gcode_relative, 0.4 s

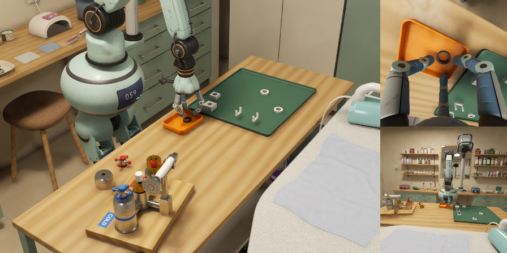R 367 3 48, 0 0 -100, 13 99 0, 40, tips 0 -29 147, 24 14 146, -24 14 146. Base. Camera 1329 -1264 996, -51 67 -54, 81 59 -2

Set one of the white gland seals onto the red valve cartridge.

G91 G1 X25.3 Y26.1 Z33.5 A0.0 B0.0 C0.0 S42.7
